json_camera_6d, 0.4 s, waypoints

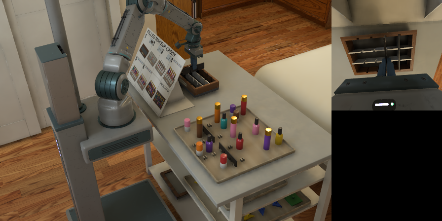R 146 -229 2118, 5 81 59, -47 -50 73, 3. Camera 1161, -5 -81 -59
{"arm": {"position": [0.146, -0.229, 2.118], "rotation": [-0.883, 0.310, -0.352, -0.466, -0.502, 0.729], "gripper": 0.003}}

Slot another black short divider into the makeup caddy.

{"arm": {"position": [0.146, -0.209, 2.130], "rotation": [-0.883, 0.309, -0.352, -0.466, -0.502, 0.729], "gripper": 0.000}}
